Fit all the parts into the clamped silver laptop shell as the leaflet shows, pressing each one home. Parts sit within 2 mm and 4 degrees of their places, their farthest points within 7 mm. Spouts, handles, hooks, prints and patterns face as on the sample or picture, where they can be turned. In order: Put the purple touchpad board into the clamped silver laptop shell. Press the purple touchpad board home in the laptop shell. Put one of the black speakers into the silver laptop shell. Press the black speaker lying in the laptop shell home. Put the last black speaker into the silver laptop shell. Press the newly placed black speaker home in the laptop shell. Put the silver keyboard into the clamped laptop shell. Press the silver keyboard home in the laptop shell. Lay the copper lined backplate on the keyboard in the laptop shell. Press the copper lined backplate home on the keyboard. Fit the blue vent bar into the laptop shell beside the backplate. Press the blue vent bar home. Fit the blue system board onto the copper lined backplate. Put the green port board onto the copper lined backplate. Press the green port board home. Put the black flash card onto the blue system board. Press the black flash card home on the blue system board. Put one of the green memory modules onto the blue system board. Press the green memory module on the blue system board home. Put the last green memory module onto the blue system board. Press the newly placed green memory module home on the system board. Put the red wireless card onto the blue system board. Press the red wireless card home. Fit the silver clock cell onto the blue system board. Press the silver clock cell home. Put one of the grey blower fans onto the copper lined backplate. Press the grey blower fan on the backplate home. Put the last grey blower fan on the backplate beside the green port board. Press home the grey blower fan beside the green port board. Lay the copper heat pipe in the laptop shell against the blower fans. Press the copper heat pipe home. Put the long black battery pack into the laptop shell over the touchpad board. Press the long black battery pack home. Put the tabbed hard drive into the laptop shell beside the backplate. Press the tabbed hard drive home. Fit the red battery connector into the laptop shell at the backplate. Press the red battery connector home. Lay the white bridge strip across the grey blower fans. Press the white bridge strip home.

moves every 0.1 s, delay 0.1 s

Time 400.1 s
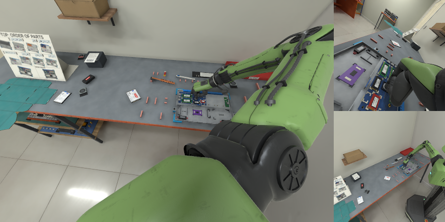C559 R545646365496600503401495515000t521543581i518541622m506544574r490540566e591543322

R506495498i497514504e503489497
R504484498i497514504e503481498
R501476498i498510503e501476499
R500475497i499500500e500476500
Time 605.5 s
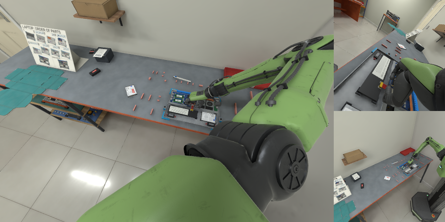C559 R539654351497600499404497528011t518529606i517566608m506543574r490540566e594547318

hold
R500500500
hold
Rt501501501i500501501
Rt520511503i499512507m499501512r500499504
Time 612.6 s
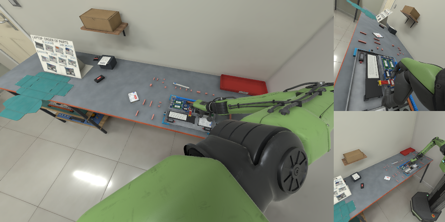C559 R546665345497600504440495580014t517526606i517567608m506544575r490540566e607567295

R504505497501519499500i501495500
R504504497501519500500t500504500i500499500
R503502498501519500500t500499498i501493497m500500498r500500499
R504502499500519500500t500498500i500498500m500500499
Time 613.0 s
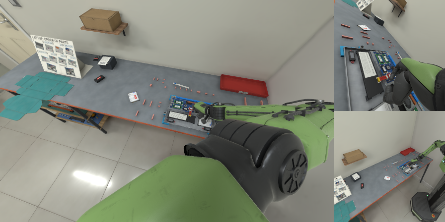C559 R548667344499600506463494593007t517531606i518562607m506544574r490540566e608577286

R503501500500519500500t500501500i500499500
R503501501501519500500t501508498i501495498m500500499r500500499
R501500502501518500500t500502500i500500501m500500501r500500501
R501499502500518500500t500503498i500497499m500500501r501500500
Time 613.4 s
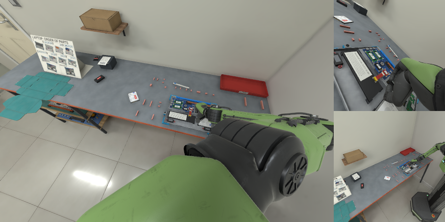C559 R549667344500600507489493599001t518535605i519558606m506544573r490540565e606586279

R501498503500519500500t500498501i499503502r500500501
R500497504500519501500
R499497506500519501500
R499496507500519501500
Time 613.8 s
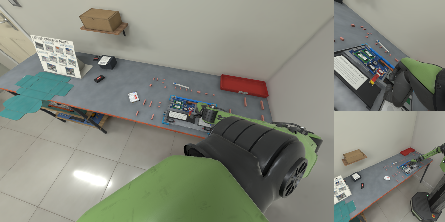C559 R549666346501600506516494599004t518533606i518560608m507544574r490540566e602596275

R498494508500518501500
R497493509500518502500
R496493509500515502500
R497495508500512501500
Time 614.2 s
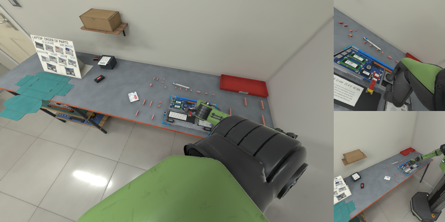C559 R548664349500600506540494592004t518533606i518561608m507544574r490540566e595605275

R499496505
R500498502500502500500
hold
hold
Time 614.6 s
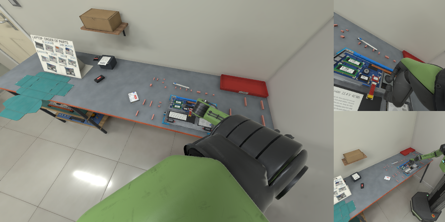C559 R547663350500600506545494589004t518533606i518561608m507544574r490540566e592607276

B502500502
B509500508
B518500518
B529501530
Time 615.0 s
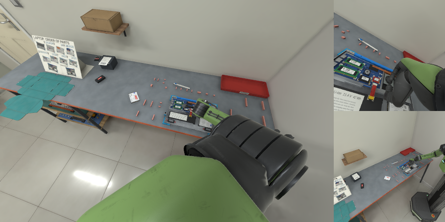C559 R547663351500600507545494589004t518533606i518561608m507544574r490540566e593607276

B538502541
R497501502 B547502549
B555503555
B561504561
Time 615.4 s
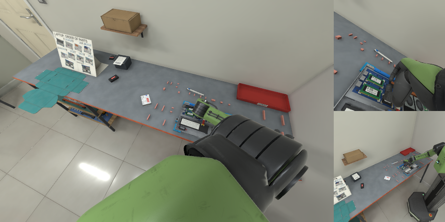C559 R547663350500600506545494589004t518533606i518561608m507544574r490540566e592607276

B566504566
R498500501 B570505568
B573505571
B574506573
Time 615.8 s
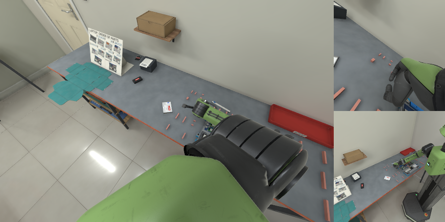C559 R547663350500600506545494589004t518533606i518561608m507544574r490540566e592607276

B573505570
B571505568
B568505564
B563504561
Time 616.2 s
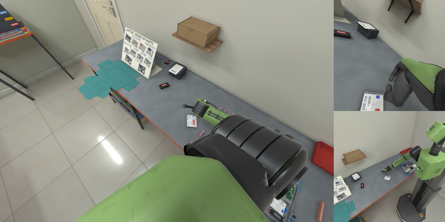C559 R547663350500600506545495589004t518533606i518561608m507544574r490540566e592607276

B557504554
B550503547
B542503540
B533502529
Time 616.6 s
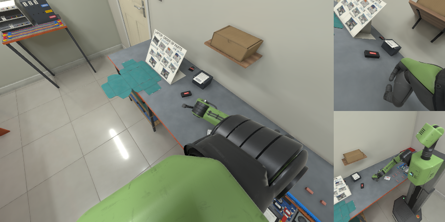C559 R547663350500600506545495589004t518533606i518561608m507544574r490540566e593607275

R502499498 B523501521
B513501510
B505501503
B502501494
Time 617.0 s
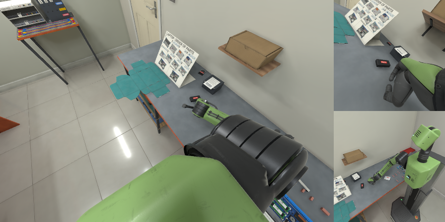C559 R548663350500600506545494589004t518533606i518561608m507544574r490540566e593607275

B504501484
R500500500 B507501473
R500501501 B510501462
B512500452
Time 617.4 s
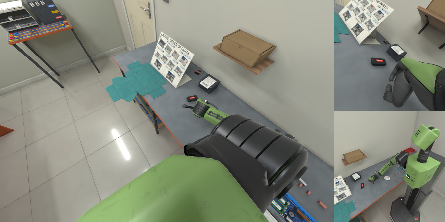C559 R548663350500600506545494589004t518533606i518561608m507544574r490540566e593607276

R501500499 B514500442
R501499499500501500500 B516500433
B518500426
R500500501 B520499419
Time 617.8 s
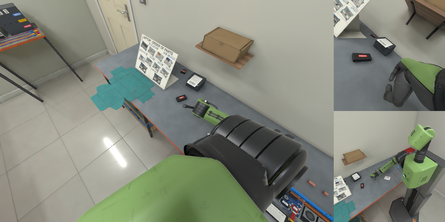C559 R548663350500600507546494589004t518533606i518561608m507544574r490540566e593607276

B521499413
B522499409
R501500499 B522499407
B522498405
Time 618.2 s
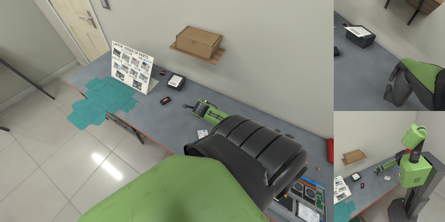C559 R548663350500600506546494589004t518533606i518561608m507544574r490540566e592607278

B522498406
B522498409
B521498413
B520499417
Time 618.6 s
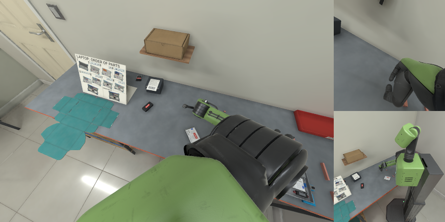C559 R548663350500600506546494589004t518533606i518561608m507544574r490540566e593607276

B519499424
B517499430
B515499437
R499499500 B513499447
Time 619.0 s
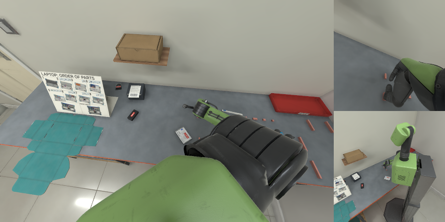C559 R548663350500600506546494589004t518533606i518561608m507544574r490540566e593607276

B511499458
B508500468
R499500500 B506500479
hold
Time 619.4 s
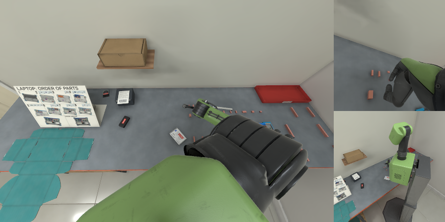C559 R548663350500600506546494589004t518533606i518561608m507544574r490540566e593607276

R499500500500499500500
hold
hold
hold
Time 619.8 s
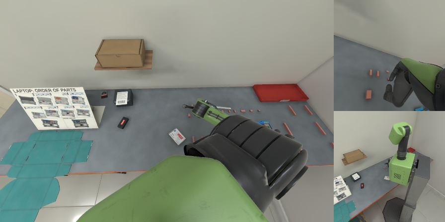C559 R547663350500600506545494589004t518533606i518561608m507544574r490540566e593607276

hold
hold
hold
R510501503502499499500
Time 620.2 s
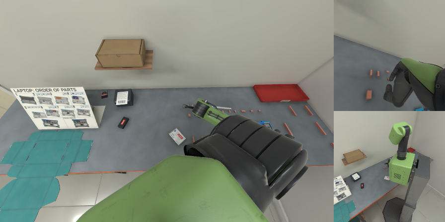C559 R547663350500600506545494589004t518533606i518561608m507544574r490540566e593607276

R521502507503498498500
R532503512504497497500
R538503514505496498500
R539502515504494498500
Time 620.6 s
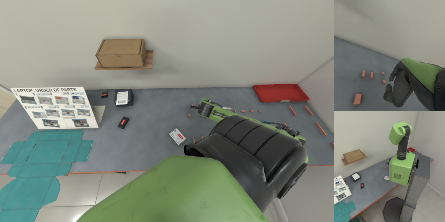C559 R559664355503599512541488591004t518533606i518561608m507544574r490540566e601595280

R536500514502493499500
R532500514501493499500
R529500513499493500500
R527501512498493500500
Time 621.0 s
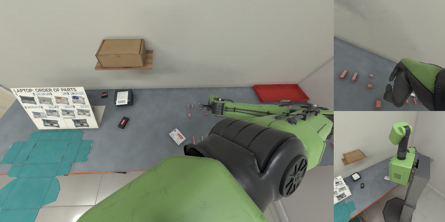C559 R573664360502599514531486594004t518533606i518561608m507544574r490540566e607575290

R525501512496493500500
R524502512495494501500
R523502511494495501500
R521502510494496500500
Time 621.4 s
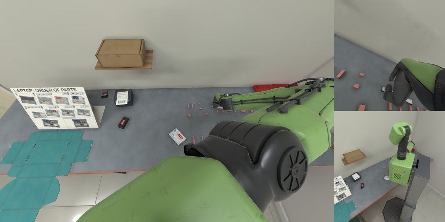C559 R581665365500600508524492597004t518533606i518561608m507544574r490540566e606563299

R517501508495498499500
R510500504
hold
R500500500500500500500
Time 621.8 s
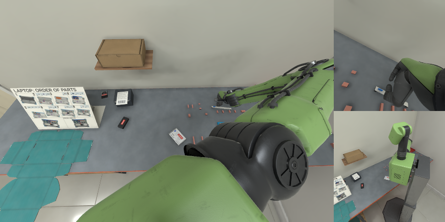C559 R587666367501600503521497598004t518533606i518561608m507544574r490540566e602556308

hold
R500500500
hold
R499505500e499504501
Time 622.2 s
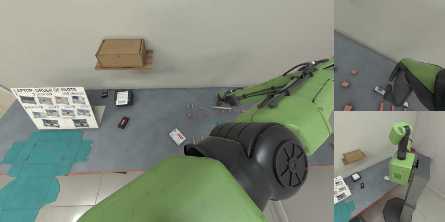C559 R587666367500600503521497598004t518533606i518561608m507544574r490540566e602556308

R499513500e499513501
R500521500e500520500
R500524500e500523500
R500521500e499521501
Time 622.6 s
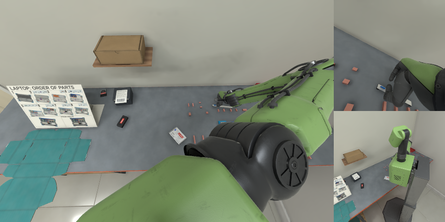C559 R587666367500600503521497598004t518533606i518561608m507544574r490540566e602556308

R499513500e499513501
hold
hold
hold
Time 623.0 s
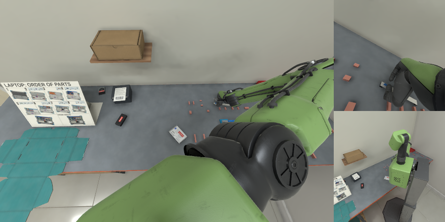C559 R587666367501600503521497598004t518533606i518561608m507544574r490540566e601556308

hold
hold
R500502500
R500508500e500507500
R500513500e500512501
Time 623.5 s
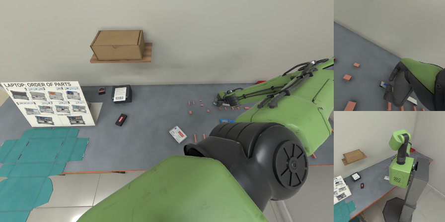C559 R587666367501600503521497598004t518533606i518561608m507544574r490540566e602556308

R500513500e499512501
hold
hold
hold
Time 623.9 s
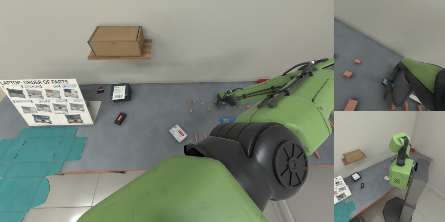C559 R587666367500600503521497598004t518533606i518561608m507544574r490540566e601556308

hold
hold
Rt500505500i501495500
hold
Ri501495500
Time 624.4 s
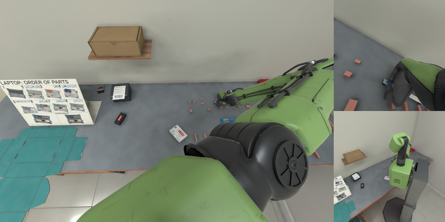C559 R587666367501600502521497598003t518534606i518560608m507544574r490540566e601556308

Ri501495499
Ri500495499
Rt500501500i500496500
Rt500499500i499500500
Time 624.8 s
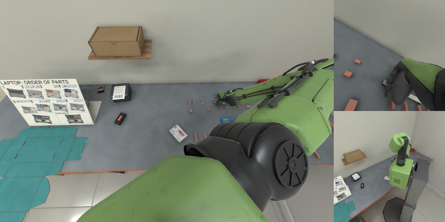C559 R587666367501600503521497598000t518538606i519553608m507544574r490540566e601556308

Rt500503498i500497498m500500499r500500499
Rt501507495i502493495m500500497r500500497
Rt501511494i502490494
Rm500500497r500500497
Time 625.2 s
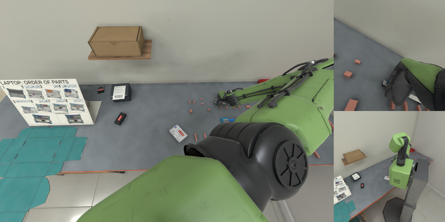C559 R587666367501600503521497598000t518539605i521551607m507544572r490540564e601556308

Rt501510495i500490494m500500497r500500497
Rm500500497
Rm500500497r500500497
Rt502511495m500500497r500501497
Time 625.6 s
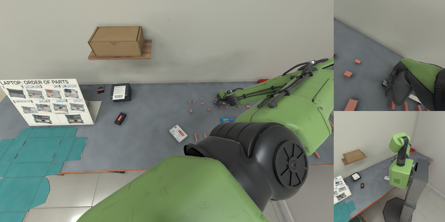C559 R587666367501600503521497598000t517539605i520551608m507544569r490540561e602556308

R500499500
R500494500i501490493m500500497r500501497e500494500
R500486500e500486501
R500477500e499478502
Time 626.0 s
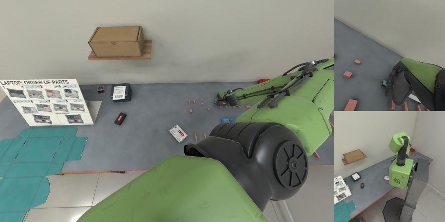C559 R587666367500600503521497598000t517540606i520551608m507544565r490541557e601555308

R500473499i502489492m500501498r500501499e499475502
R500473499e499475501
R500477499e501477499
R500485499e501485499
